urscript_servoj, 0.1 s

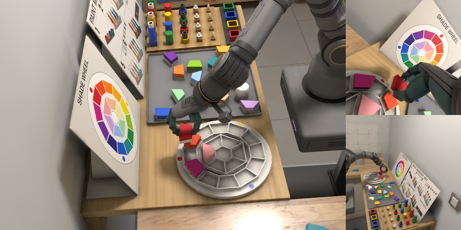R joints 8 22 51 101 -58 51 78, 486 230 88, 0 0 -100, 99 -12 0, 25, tips 13 20 104, 17 58 105, 3 59 105. Torso joints 538. Base. Camera 468 880 865, 5 -67 -74, -100 2 -8
servoj([0.1316, 0.3827, 0.8945, 1.7640, -1.0210, 0.8915, 1.3571])
rq_move(175)
set_thumb([0.013, 0.020, 0.104])
set_index([0.017, 0.058, 0.105])
set_middle([0.003, 0.059, 0.105])
set_torso([0.538])
set_base([0.000, 0.000, 0.0000])

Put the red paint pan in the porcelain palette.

servoj([0.1141, 0.4367, 0.9352, 1.7526, -1.0735, 0.8618, 1.3168])
rq_move(222)
set_thumb([0.015, 0.039, 0.099])
set_index([0.017, 0.045, 0.102])
set_middle([0.003, 0.054, 0.103])
set_base([0.000, 0.000, 0.0002])
